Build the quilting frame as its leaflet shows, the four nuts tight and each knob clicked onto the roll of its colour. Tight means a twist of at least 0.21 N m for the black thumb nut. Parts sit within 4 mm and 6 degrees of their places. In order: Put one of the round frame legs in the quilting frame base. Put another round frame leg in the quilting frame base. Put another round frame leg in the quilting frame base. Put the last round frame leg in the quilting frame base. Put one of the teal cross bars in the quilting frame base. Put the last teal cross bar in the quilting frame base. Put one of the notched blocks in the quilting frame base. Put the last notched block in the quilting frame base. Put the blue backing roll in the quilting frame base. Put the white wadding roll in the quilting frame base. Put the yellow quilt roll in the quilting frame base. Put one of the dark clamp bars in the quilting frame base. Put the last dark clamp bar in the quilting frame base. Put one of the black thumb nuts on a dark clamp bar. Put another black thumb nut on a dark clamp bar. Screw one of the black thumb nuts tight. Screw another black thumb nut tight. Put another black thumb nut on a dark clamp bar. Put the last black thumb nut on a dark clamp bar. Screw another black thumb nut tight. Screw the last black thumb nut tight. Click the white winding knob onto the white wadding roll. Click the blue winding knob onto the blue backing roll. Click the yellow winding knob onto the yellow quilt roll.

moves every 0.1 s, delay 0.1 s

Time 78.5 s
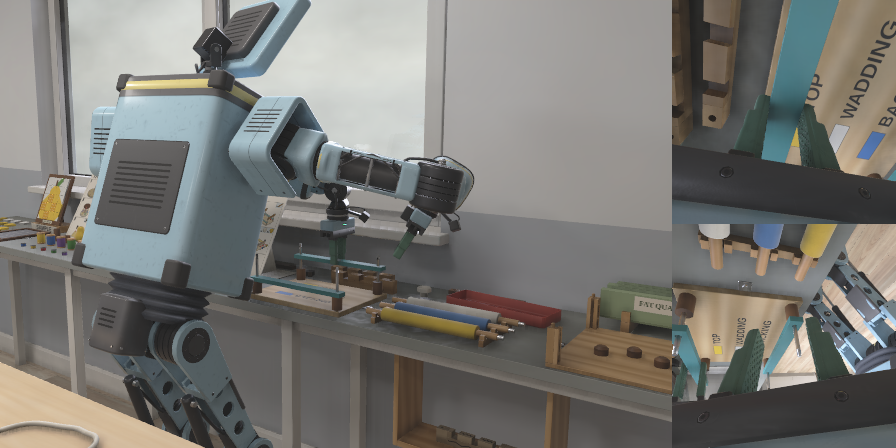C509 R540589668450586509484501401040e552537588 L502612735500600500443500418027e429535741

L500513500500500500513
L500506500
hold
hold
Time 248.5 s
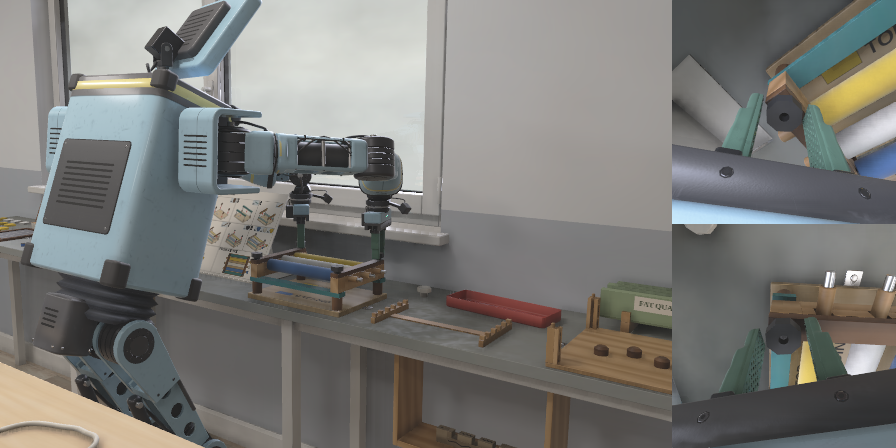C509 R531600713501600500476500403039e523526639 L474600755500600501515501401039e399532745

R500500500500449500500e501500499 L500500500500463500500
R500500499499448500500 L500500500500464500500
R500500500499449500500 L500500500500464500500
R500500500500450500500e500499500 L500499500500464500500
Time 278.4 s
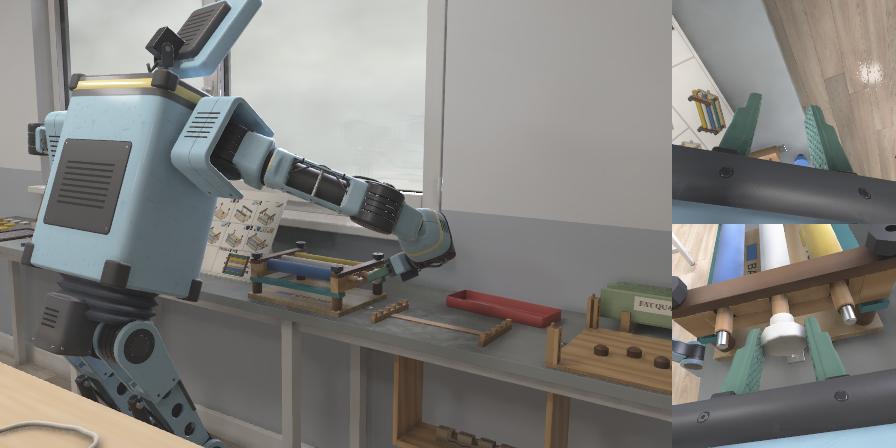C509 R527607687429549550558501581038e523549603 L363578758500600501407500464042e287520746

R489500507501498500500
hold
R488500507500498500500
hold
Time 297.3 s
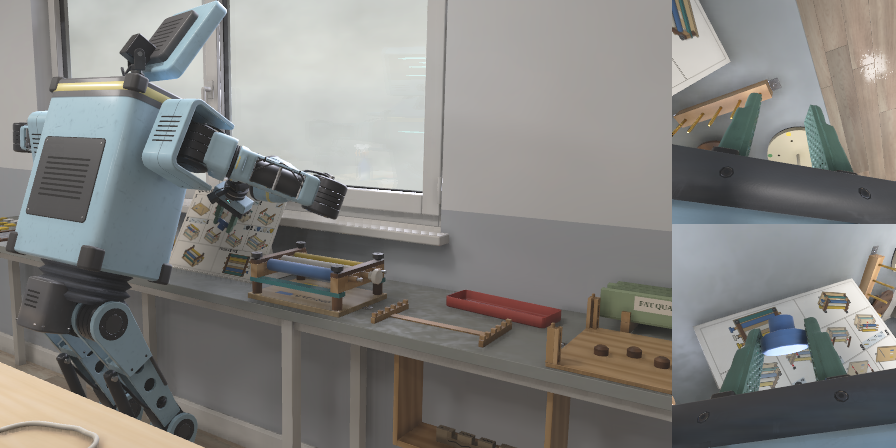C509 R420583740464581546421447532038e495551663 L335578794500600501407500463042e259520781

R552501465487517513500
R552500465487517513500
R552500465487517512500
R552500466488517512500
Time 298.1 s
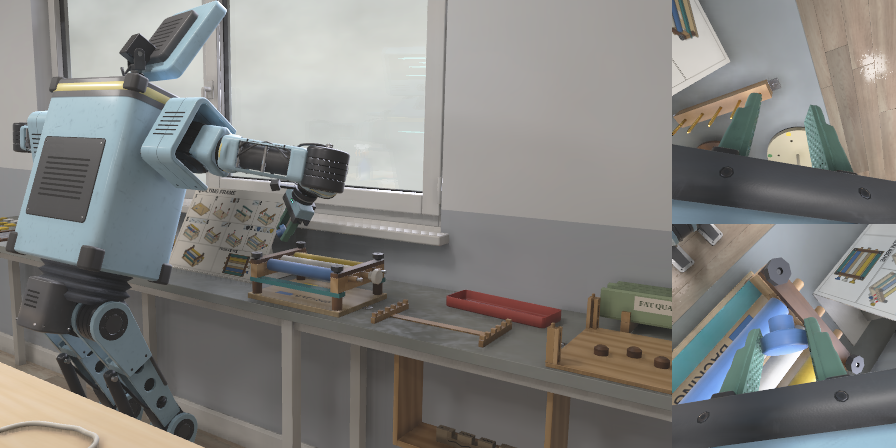C509 R467583709454581536473449582038e495529613 L335578794500600501407500463042e259520781

R552500466487517513500
R552500466487517512500
R552500467488517512500
R551500467488516512500
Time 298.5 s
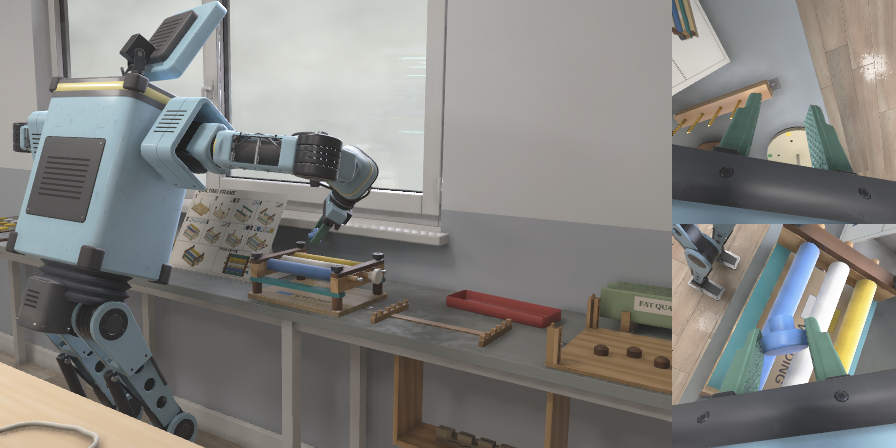C509 R493583692447578533509466594038e491523605 L335578794500600501407500463042e259520781

R551500466487516512500
R552501467486517512500
R549505469486517512500
R545510471487517512500e510515521
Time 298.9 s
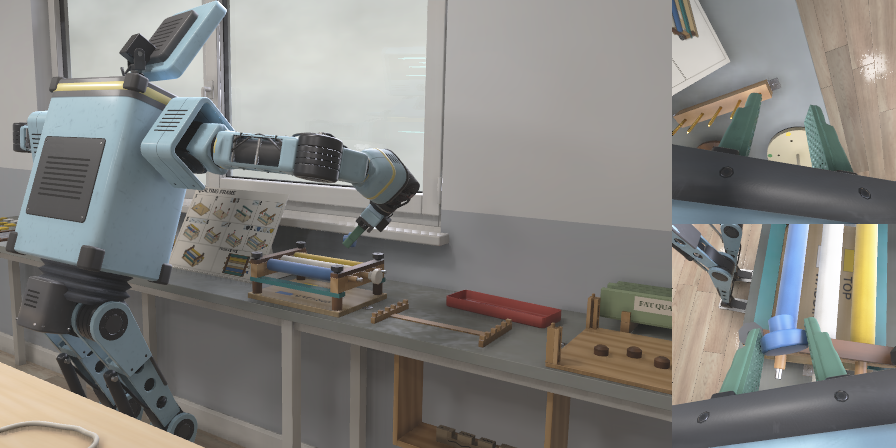C509 R516583677441573534538489592038e493526609 L335578794500600501407500463042e259520781

R535527478489514510500
R523546487492510507500
R509554495494506504500
R499551502495504502500
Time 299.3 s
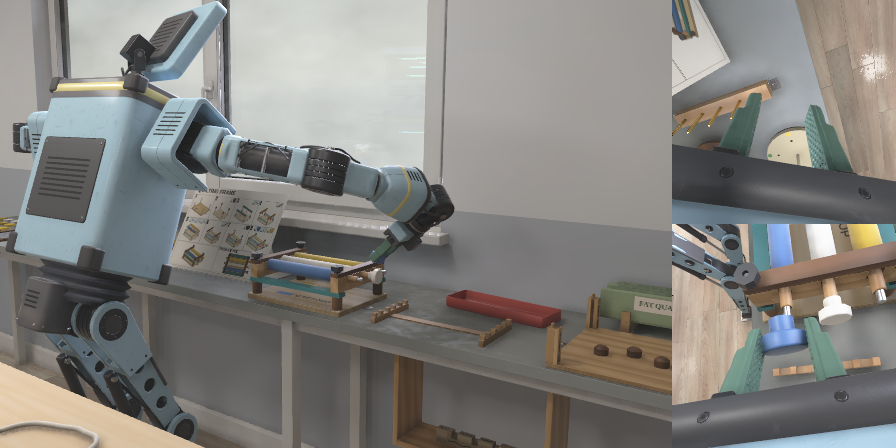C509 R529597669437569536555507583038e497537620 L335578794500600501407500463042e259520781

R493538505497502501500
R491523506
R494511504
hold
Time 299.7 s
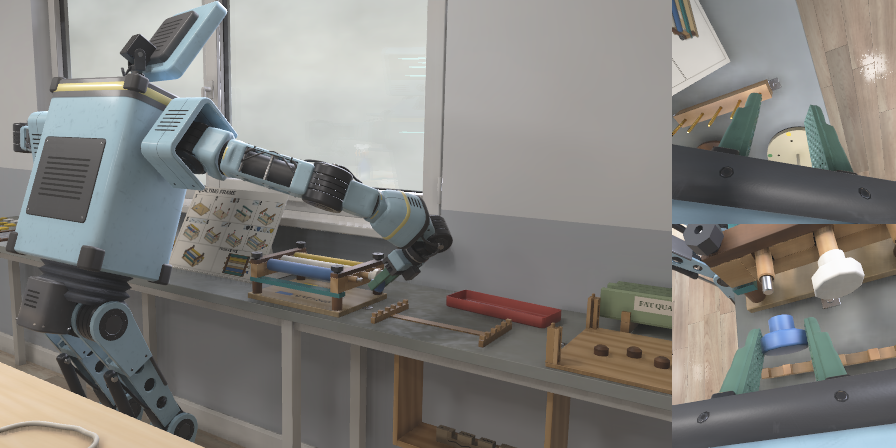C509 R526611671437569535557511581038e496542623 L335578794500600501407500463042e259520781

hold
R495496502
R490492503
R489493503
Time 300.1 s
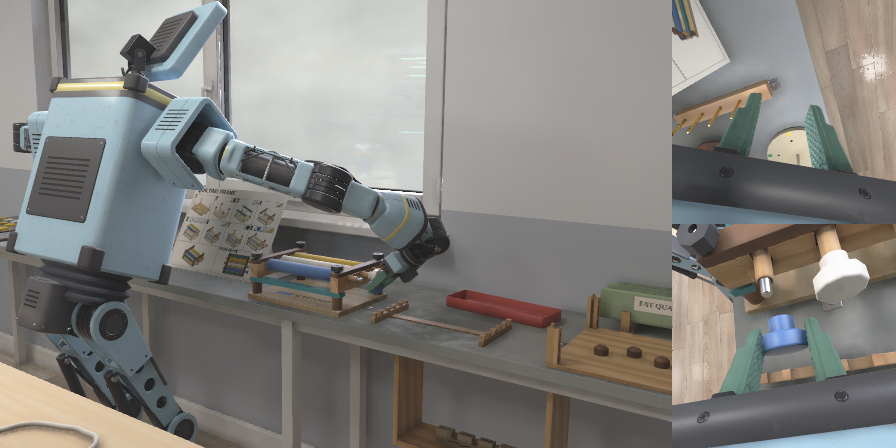C509 R525610671437569535557511581038e496540620 L335578794500600501407500463042e259520781

R490495504
R492498505
R492499506
R493500505
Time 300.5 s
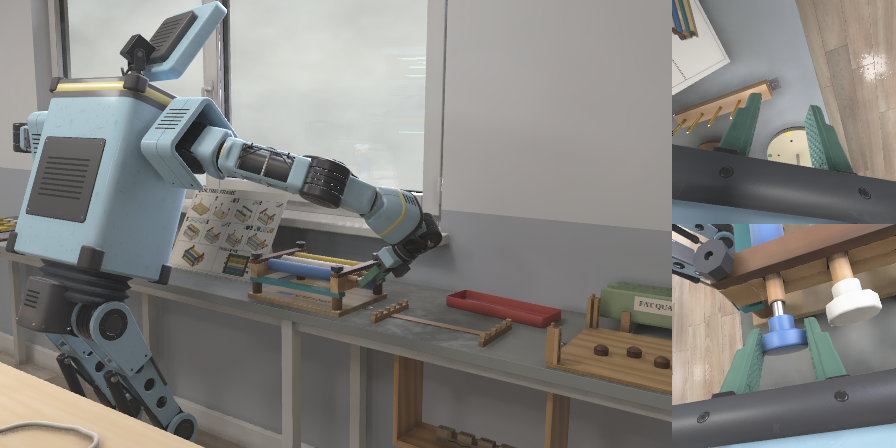C509 R521609673437570535557511581038e496538618 L335578794500600501407500463042e259520781

R493500504
R496500503
hold
hold
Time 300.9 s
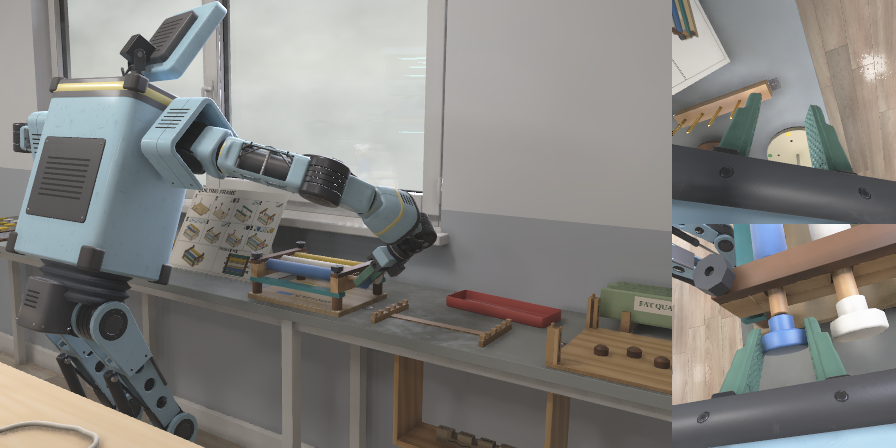C509 R518609675437569535557511581038e495537617 L335578794500600501407500463042e259520781

hold
R499500501
R496500502
R495500504
R493500505
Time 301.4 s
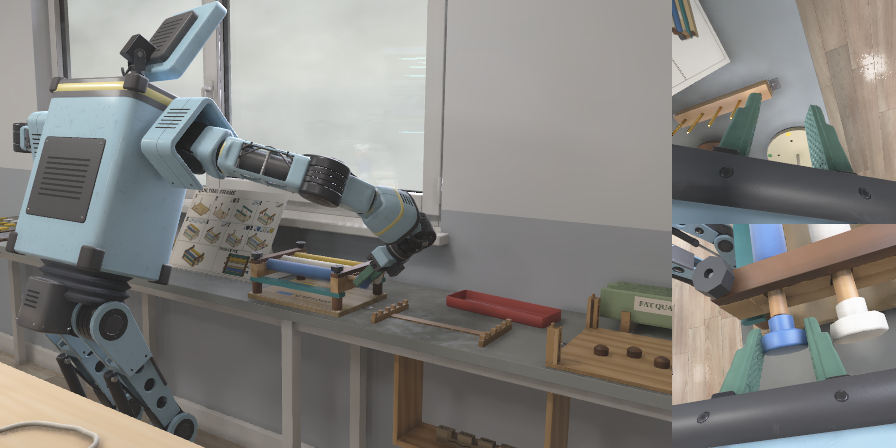C509 R518609675438570535558511581038e495537616 L335578794500600501407500463042e260520781

R492500506
R492500507501500501500
R491500507
R491500507
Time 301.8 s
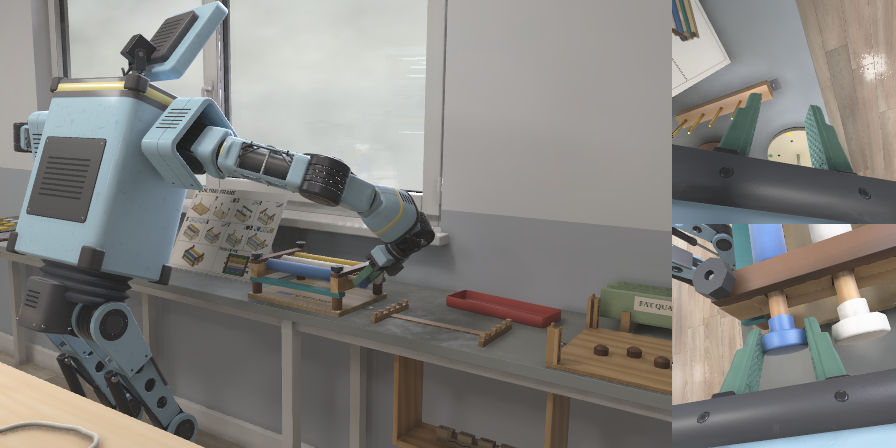C509 R518609675439571535558511580038e495536615 L335578794500600501407500463042e260520781

hold
hold
R499500501500500501500
R500500501501499502500
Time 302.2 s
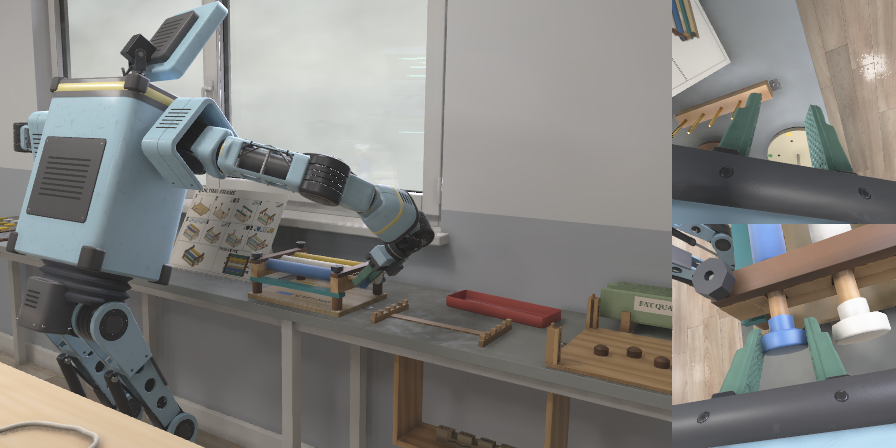C509 R518609675438571535558511580038e495536616 L335578794500600501407500463042e259520781

R502500500
R504501498
R505501497
hold
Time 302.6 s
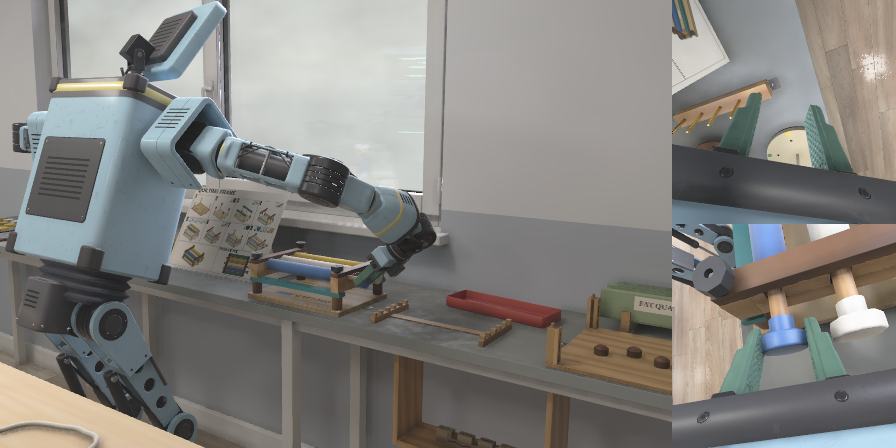C509 R518609675437569536558511581038e495538617 L335578794500600501407500463042e259520781

hold
R500501501
R498501502
hold
hold
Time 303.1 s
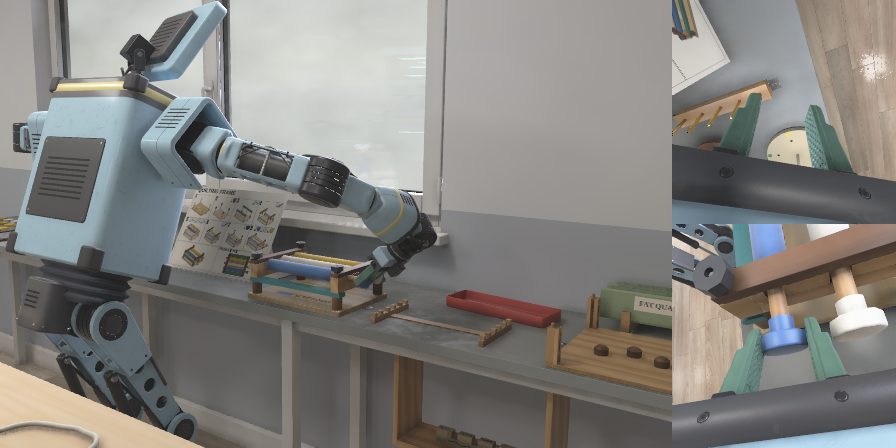C509 R518609675437569536558511581038e495537616 L335578794500600501407500463042e260520781

hold
R500500500500500500500
hold
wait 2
R500500500500500500510
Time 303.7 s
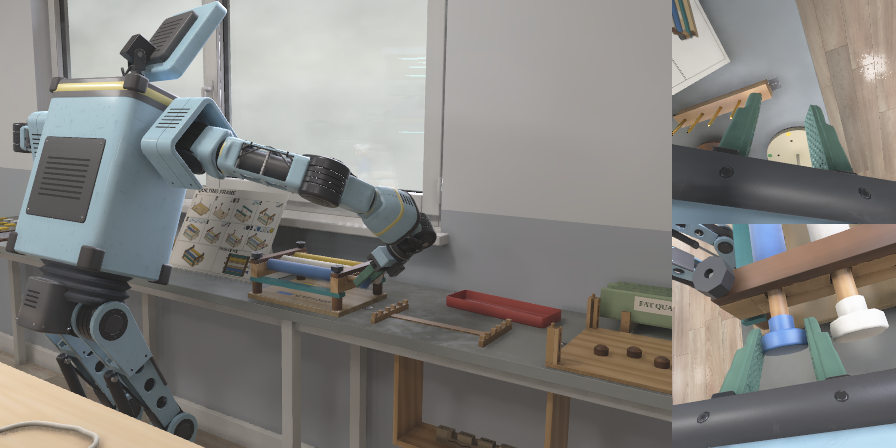C509 R518609675437569536558511581038e495537616 L335578794500600501407500463042e259520781

R500500500500500500507
hold
hold
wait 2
R502499499
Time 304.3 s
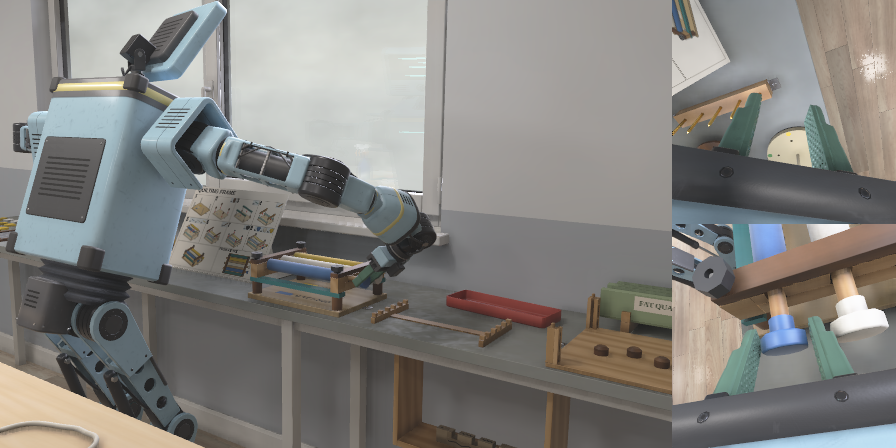C509 R518609675437569536558511581045e495537616 L335578794500600501407500463042e259520781

R508498495
R512491492500499499500
R513476491
R511463492500500500500
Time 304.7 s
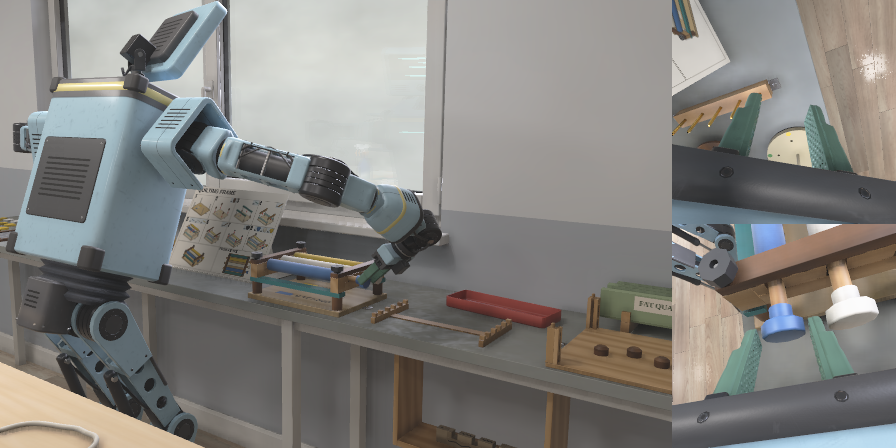C509 R523603672437570535557511581045e495536616 L335578794500600501407500463042e259520781

R506457496
R501462499
R500472500
R500483500
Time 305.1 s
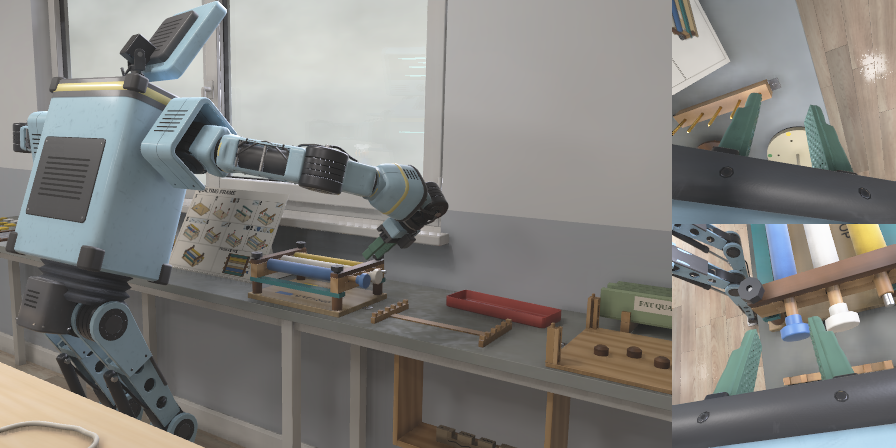C509 R524587671438570535558511581045e495530613 L335578794500600501407500463042e259520781

R500493500
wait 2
R500500500
hold
B500501500
B500503500
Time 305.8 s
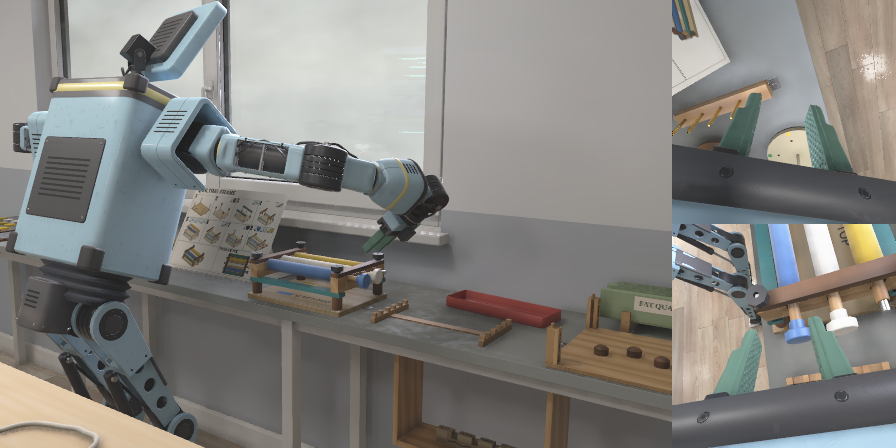C509 R524585671437569535558511581045e494529612 L335578794500600501407500463042e259520781

B500506500
B500508500
B500510500
B500512500
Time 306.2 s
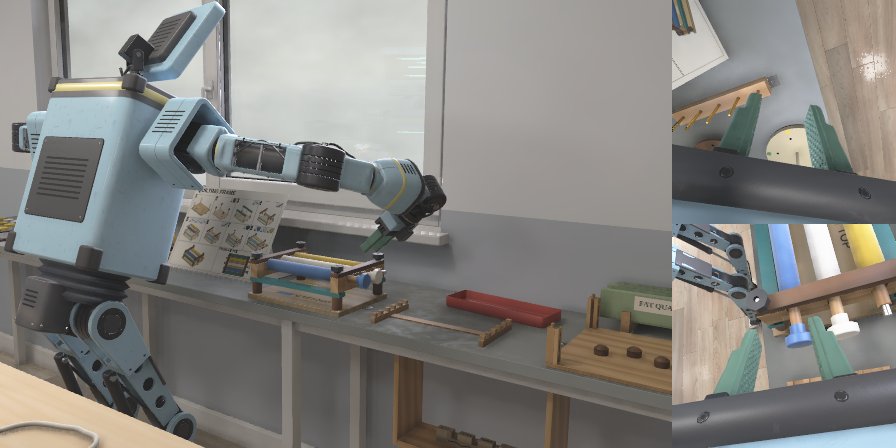C509 R522585673437569535558511581045e492529614 L333578795500600501407500463042e257520783

B500514500
B500516500
B500518500
B500520500
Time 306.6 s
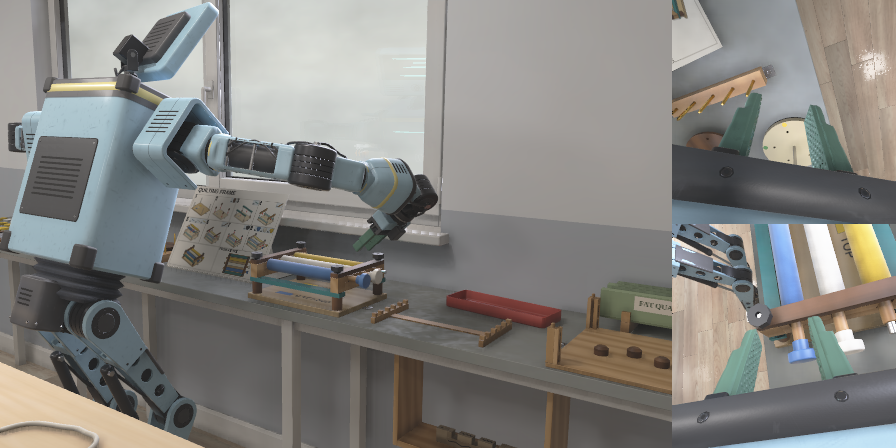C509 R516585676437569535558511581045e486529618 L327578799500600501407500463042e251520787

B500521500
B500523500
B500525501
B500526501
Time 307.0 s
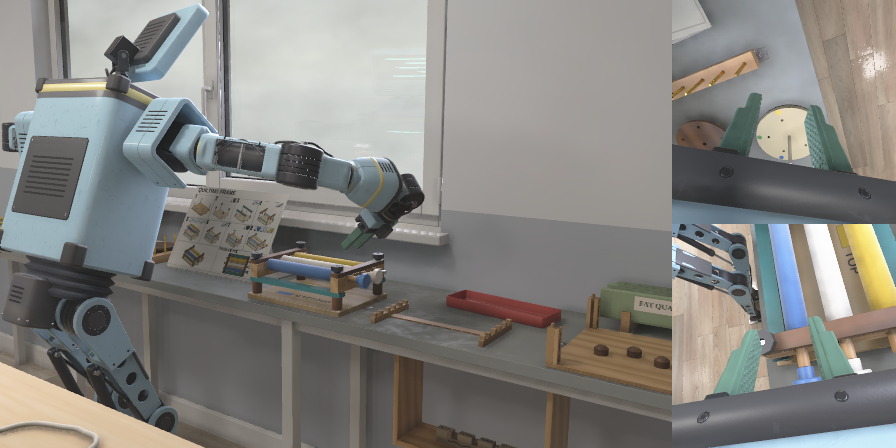C509 R508586682437569535558511581045e478529624 L320578805500600501407500463042e243520793

B499528500
B499530500
B500531500
B500532500
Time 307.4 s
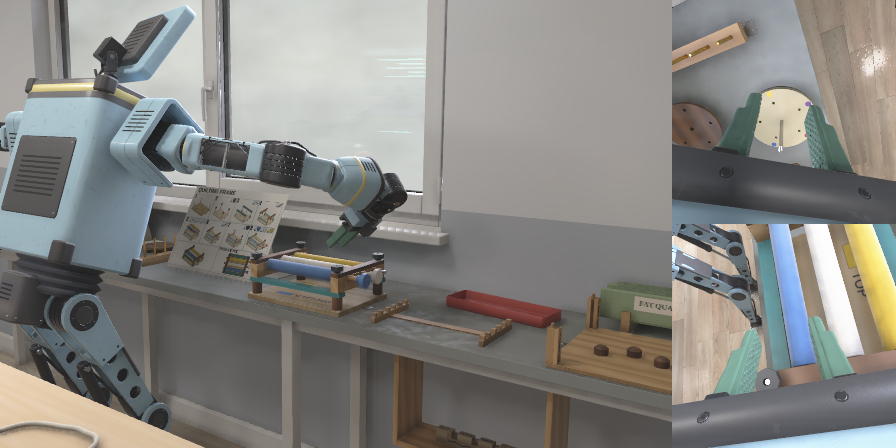C509 R498585689437569535557511581045e467529632 L309578812500600501407500463042e232520800

B500533500
B500534500
B500535500
B500536501
